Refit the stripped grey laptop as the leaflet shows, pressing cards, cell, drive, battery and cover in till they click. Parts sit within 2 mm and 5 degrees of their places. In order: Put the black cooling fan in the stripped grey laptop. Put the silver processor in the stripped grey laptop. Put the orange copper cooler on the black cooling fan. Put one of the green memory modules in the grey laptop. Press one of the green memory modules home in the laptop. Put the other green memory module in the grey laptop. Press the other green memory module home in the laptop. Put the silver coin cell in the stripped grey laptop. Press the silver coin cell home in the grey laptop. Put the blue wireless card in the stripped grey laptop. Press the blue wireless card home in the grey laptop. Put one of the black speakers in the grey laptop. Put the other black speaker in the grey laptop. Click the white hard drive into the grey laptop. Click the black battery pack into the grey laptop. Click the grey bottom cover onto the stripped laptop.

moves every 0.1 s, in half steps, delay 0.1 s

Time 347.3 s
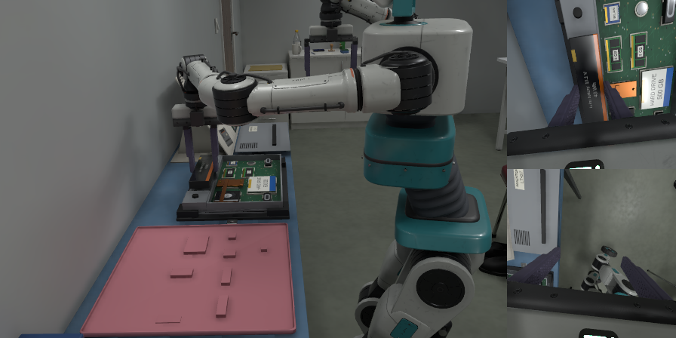C521 R555579637500600500600500496128e620542660 L460617551501600500600499496049e487556481

L500500500
L500502498
L500504498
L500504500
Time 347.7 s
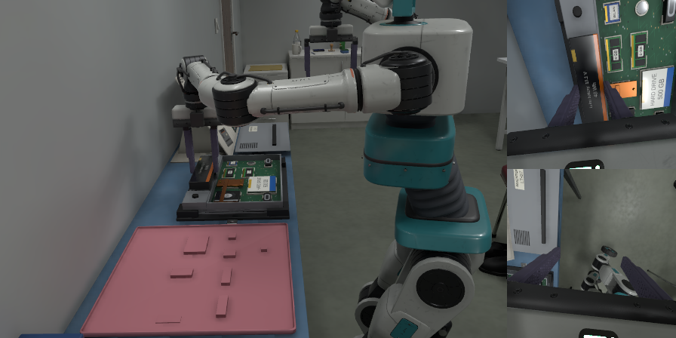C521 R555579637500600500600500496128e620542660 L460618550501600500600499496049e487556481

L500508500
L500512500502500500500
L500516500
L500516500e499504492
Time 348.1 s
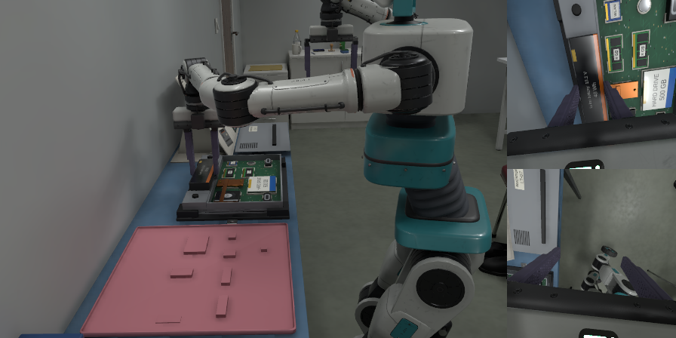C521 R555579637500600500600500496128e620542660 L460620550500600499600500496050e487557481

L500516500e499502496
L500516500
hold
L500516500502500498500
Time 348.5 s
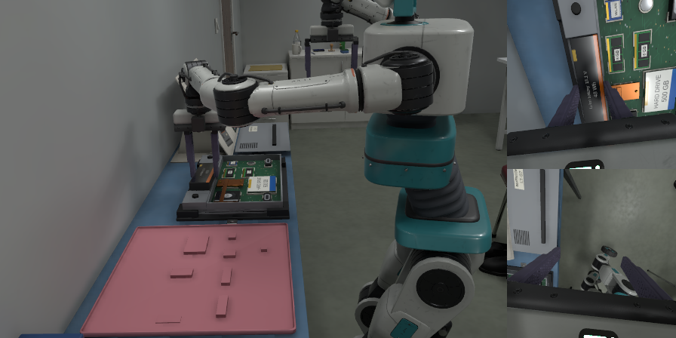C521 R555579637500600500600500496128e620542660 L460621550500600500600500496049e487557481

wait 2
L498508500502502498500
L498500500
hold
L498502500
L498504500
